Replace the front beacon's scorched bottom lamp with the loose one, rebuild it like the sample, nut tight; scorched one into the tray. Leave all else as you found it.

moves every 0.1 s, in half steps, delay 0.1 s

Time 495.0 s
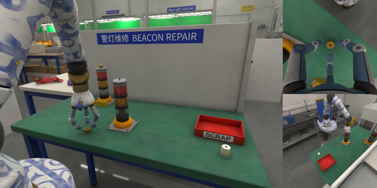C520 R440588406500600500406500534052t500465647i529517647m471517647e451472348

R508422512500538500500
R512422518500538500500
R515424520500538500500
R520426524500538500500
R524428526500538500500
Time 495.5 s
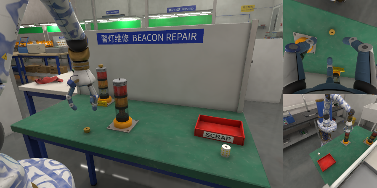C520 R442567410500600500422500563077t500453647i540523647m460523647e446466339

R529430528500538500500
R533432528498538499500
R538434528498538499500
R543438526500538500500
R551442523501538498500
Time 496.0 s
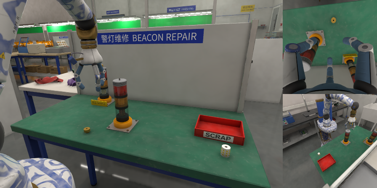C520 R451549417500600500448500586077t500453647i540523647m460523647e445466339

R557448519500538500500
R564456513500538500500
R569466507500538500500
R570484496501536498500
R568502491501536498500
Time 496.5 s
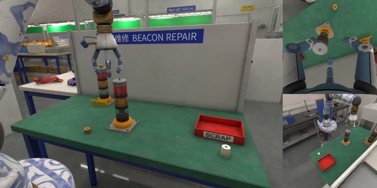C520 R469537421499600500484500599077t500453647i540523647m460523647e450468342

R549526489501528498500
R526550492498520499500
R509572495498512499500e515508505
R503584497
R501582498
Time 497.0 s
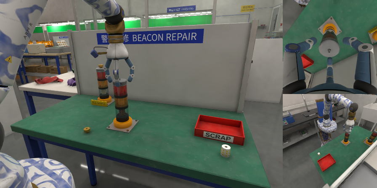C520 R476549419500600499501501600077t500453647i540523647m459523647e453470343

R498574499
R498554499
R498536499
R498516499
R500504500
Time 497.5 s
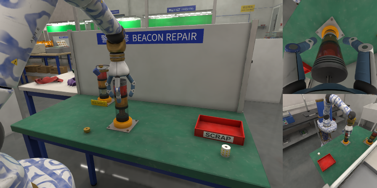C520 R476564419500600499501501600077t500453647i540523647m459523647e456473346

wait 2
Rt500503500i498499500m502499500
Rt500505500i496497500m504497500
Rt500505500
Rt500505500i496497500m504497500
Rt500505500i495498500m505498500
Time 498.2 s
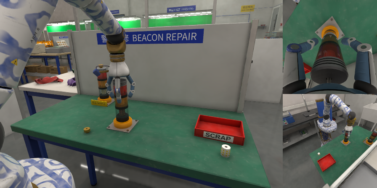C520 R476564419500600500501500600068t500458647i537521647m463521647e456473346

Rt500506500i495498500m505498500
Rt500506500i495498500m505498500
Rt500506500i495497500m505497500
Rt500506500i495497500m505497500
Rt500501500i495497500m501499500
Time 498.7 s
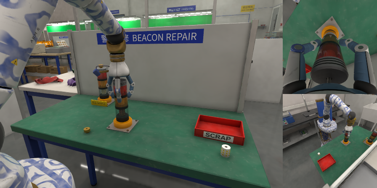C520 R476564419500600500501500600055t500466647i531518647m469518647e456473346

Ri498499500
Rt500506498i495497498m507496498
Rt500511497i490494496m513493496
Rt500514495i486492494m516490494
Rt500513496i486492495
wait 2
R500488500
R500474500
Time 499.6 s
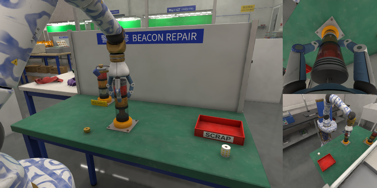C520 R476564419500600500501500600051t500468647i528517646m470518647e456473346

R500450500
R500430500
R502414501
R502406501
R500408500
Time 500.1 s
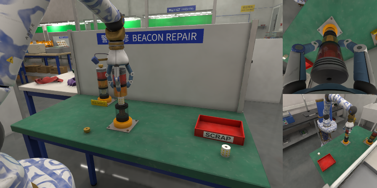C520 R476550419500600500500500600051t500468647i528517646m470518647e453470343

R497412501
R491434505500498500500
R480460511
R456494520500496500500
R432522529500492500500
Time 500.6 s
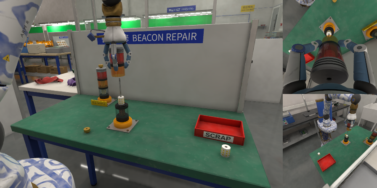C520 R474531420500600500500500600051t500468647i528517646m470518647e451469342

R422552533500490500500
R421572535500490500500
R426582533500490500500
R431590528500490500500
R438594525502490501500
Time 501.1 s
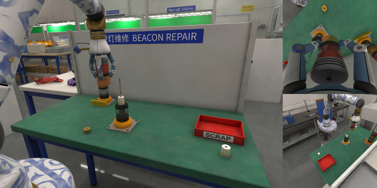C520 R455545428500600499491501600051t500468647i528517646m470518647e447471349

R445598521502490501500
R452600520502490501500
R460604517502490501500m514489495
R470600513502492501500
R479592508500492500500e508536536
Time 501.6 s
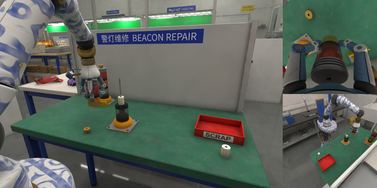C520 R441572434500600500483500598051t500468647i528517646m470518647e445479359

R490568502500494500500
R498546499
R500526500
R500516500
hold
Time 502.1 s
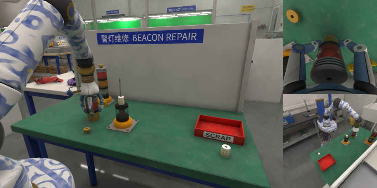C520 R438589435500600500479500598051t500468647i528517646m470518647e446486366

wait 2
R500502500t500509498i490494497m511492497
Rt500503499i497498499m504497499
Rt500499500i501500500m499500500
Rt500499500i501501500m499501500
Rt500498500i502501500m498501500
Rt500498500i502501500m498501500
Rt500494500i505503500m495503500
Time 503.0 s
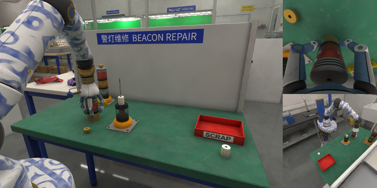C520 R438590435500600500479500598056t500465647i530518646m468519647e446486366

Rt500494500m496502500
Ri504502500m498501500
hold
hold
hold
R500486500t500495500i505503500m496502500
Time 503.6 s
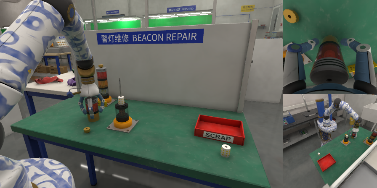C520 R438590435500600500479500598066t500459647i535521646m464521647e447486366

R500470500t500494500i506503500m495503500
R500444500
R502422501
R500416500
R500422496502502501500
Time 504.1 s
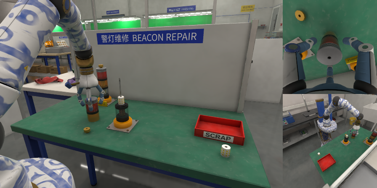C520 R438577435500600500479500598077t500453647i540523646m460524647e446482363

R499432478505510502500
R497438453510516502500
R498442427514522502500
R503444409517524501500
R515448402517526501500
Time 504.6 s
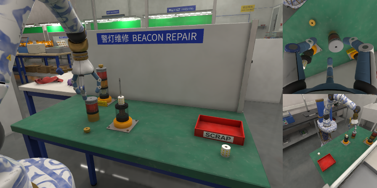C520 R438559422500599511493489599078t500453647i541523646m459524647e441465340

R529454401517526501500
R549466415515524500500
R567478433515524500500
R586496464514524498500
R595514492514524498500
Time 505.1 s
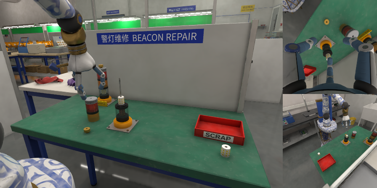C520 R449551403503597525513474596078t500453647i541523646m459524647e431457317

R595534518515524496500
R584552533516526494500
R563570541516526494500
R543582541516522494500
R527584534511512494500
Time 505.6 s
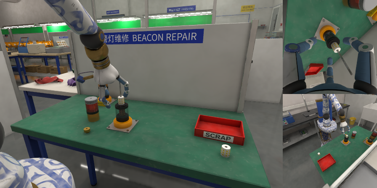C520 R472566411514592537534460585078t500453647i541523646m459524647e441460326

R514578528
R506560520
R503538512
R500518504
hold
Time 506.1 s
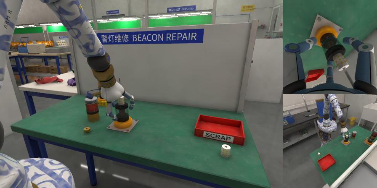C520 R474579416516591539535458583078t500453647i541523646m459524647e446465337

hold
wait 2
R502500501t500505500i496498500m504497500
hold
R504500502t500505500i496498500m504497500
Rt500505500i496498500m505498500
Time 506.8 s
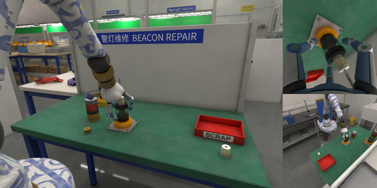C520 R475579416517591539535457583071t500457647i538522646m462522647e446465338

Rt500505500i496498500m505498500
Rt500505500i496497500m505497500
Rt500505500i496497500m505497500
Rt500506500i500500501m500499500
Rt500505500i500501500
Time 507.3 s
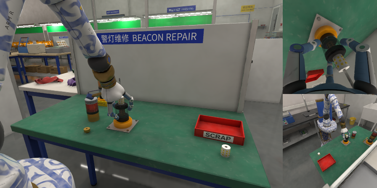C520 R475579416517590539535457583060t500464647i534519647m467519647e446465338

Rt500505500
Rt500505500
Rt500505500
Rt500505500m501500500
Rt500506500
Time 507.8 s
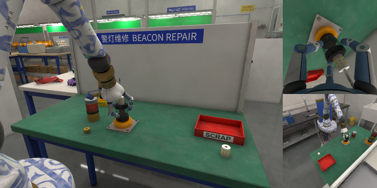C520 R475579416517591539535457583056t500472647i535520647m466519647e446465338

Rt500503499i495497499m506497499
Rt500506497i490494498m511493497
R502498501t500510495i485491495m517490494
Ri486492496m516491495
Ri486493496
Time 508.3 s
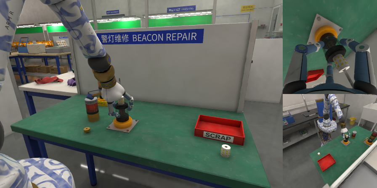C520 R475579416517591539535458583051t500475646i533518646m467518646e446465338

R500496500
R500488500
R500472500i486494497
R500450500
R500430500
R500418500
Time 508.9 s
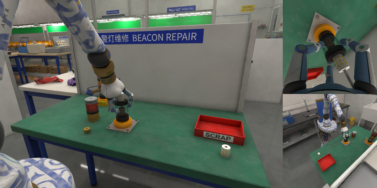C520 R475573416517591539535457583051t500475646i533519646m467518646e445463334

R500412500
R500408500
R500408500
R502410501500502500500i485494496
R502412501
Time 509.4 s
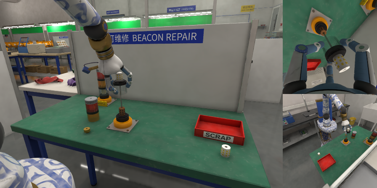C520 R475551416517590539535457583051t500475646i533519646m467518646e439459323

R500424500
R507440499
R524466491
R546492481
R563524471
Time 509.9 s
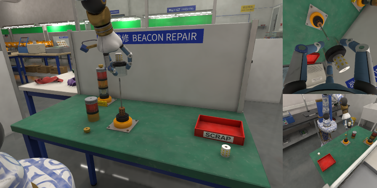C520 R477533415517590539535457583051t500475646i533519646m467518646e435458318

R574550467
R574570467
R568580469500502500500
R563586471
R559592471
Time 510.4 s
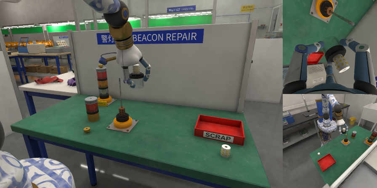C520 R496549407517591539536458583051t500475646i533519646m467518646e445460323

R553594475498500499500
R544596480
R539600482
R529598484500502500500
R520592489t500509497i485495496m516494496
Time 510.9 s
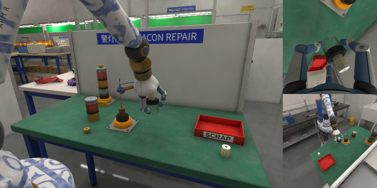C520 R509575402517591538536459583051t500475646i533519646m467518646e461467330

R512578492
R504554495
R501534498500500500500
R500520500
R500512500
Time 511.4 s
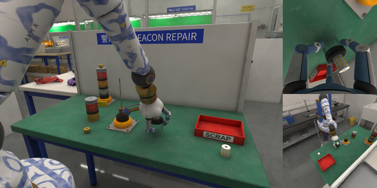C520 R511590400517591538537459583051t500475646i533520646m467518647e469473333

R498506499
hold
hold
Rt500505498i491496498m510496498
R500498500t500501500i498499500m502499500
R500496500t500499500i501500500m499500500
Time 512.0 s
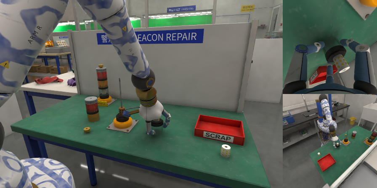C520 R511592400517591538537459583051t500475646i533520646m467519647e469474334

Rt500498500i501501500m499501500
R499496502t500498500i502501500m499501500
R500496500t500497500i502502500m498501500
R500496500t500489500i506503500m494504500
R500496500t500483500i509504500m492506500
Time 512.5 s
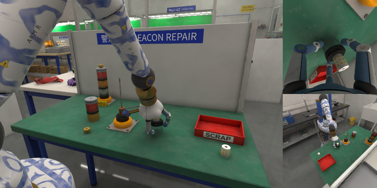C520 R511591400517591538537459583058t500472646i535522647m464520647e469473334

R500496500i506503500m494504500
R501496498i502501500m498501500
R498490495i499499500m502499500
R494482489i497498500m503499500
R490464478
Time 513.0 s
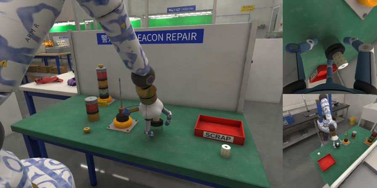C520 R511589400517591538537459583077t500456646i541524647m459523647e468472333

R485450469
R483442464
R483446464
R490460474
R494474484
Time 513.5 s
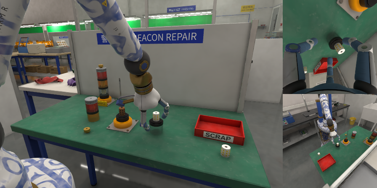C520 R507577391517591538537458583074t500455646i539523647m461523647e459465324

R497488492
hold
R500500500
hold
R499500502t500502501i498498500m503498500
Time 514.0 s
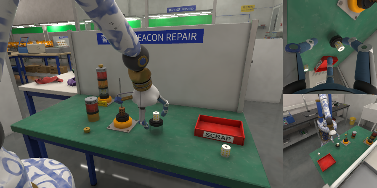C520 R507574390517591538537459583074t500455646i539523647m461523647e456463321

R491498505t500508501i493496500m507495500
R481496509t500512500i490494500m511494500
R459490513503500499500t500512500i489494500m511494500
R439486514505500498500t500504499i496498499m504498499
R421478515506500496500t500507498i492495497m509495497
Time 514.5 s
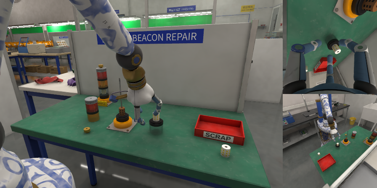C520 R501573392517590539537457583050t500468647i529517647m471517647e453462321

R413474518505498498500t500502500i497498500m502498500
R411472528505498498500t500504499i495497499m505497499
R418474542505498498500t500499501i501501501m499500501
R433482558507498499500i501501501
R452494568507500499500i501501501
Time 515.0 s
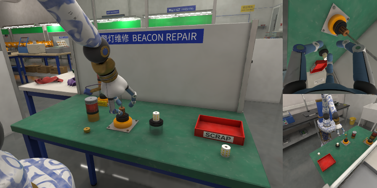C520 R479567400519588544535452581041t500471646i525514646m475514646e439458319

R474512569505500498500
R489530563
R502544545503498499500
R507550529
R508542517503500499500
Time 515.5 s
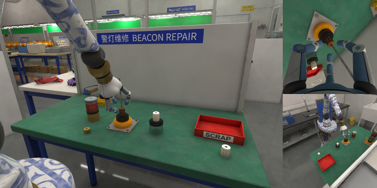C520 R474573415520586547533449579043t500470647i526515647m474515646e441461331

R505530509
R503514503
hold
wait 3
R500502500t500505500i496497500m504498500
hold
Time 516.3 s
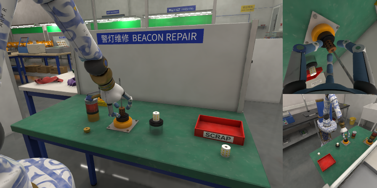C520 R475578417520586547533448579043t500470647i526515647m474515646e443464337

R500504500t500505500i496497500m504498500
Rt500505500i496498500m504498500
R500504500t500505500i496498500m504498500
Rt500505500i496498500m504498500
Rt500505500i496498500m504498500
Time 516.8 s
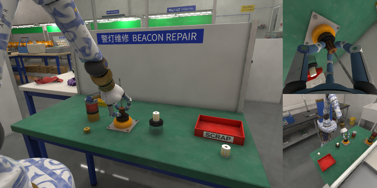C520 R475579417520586547533448579028t500479647i519511647m481511647e443465338

Rt500505500i495497500m504498500
Rt500505500i500500499m500500499
Rt500505500i500500499m500500499
Rt500502499i496498498m504498498
Rt500504498i490495497m509495497
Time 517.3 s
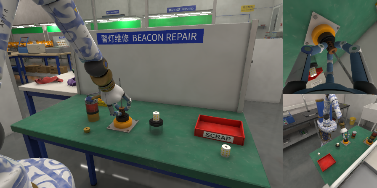C520 R475579417520586547533448579024t500485647i519511647m481511647e443464338

Rt500506496i486492495m513492495
Rt500508496i486492494m513493494
Ri487493494
Rm513494494
hold
Rm513495495
R500490500
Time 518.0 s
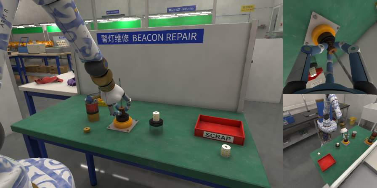C520 R475579417520586547533448579021t500485646i517510647m482510646e443465338

R500478500
R500454500
R500434500
R500418500
R500412500t500506497i486495494m513494494
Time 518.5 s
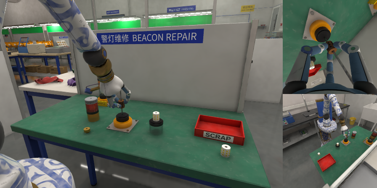C520 R475569417520586547533448579020t500486646i517509647m482510647e441462332

R500408500
R500408500
R500408500
R500412500
R500426500500502500500
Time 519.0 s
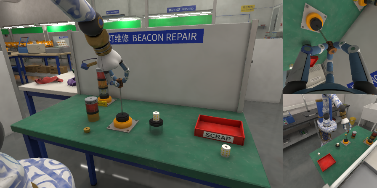C520 R475542417520586547533449579020t500486646i517509647m482510647e434457318

R506448501500504500500
R525472498500508500500
R547492493499514502500
R575512485499524502500i486496494m514495494
R593524482500530500500
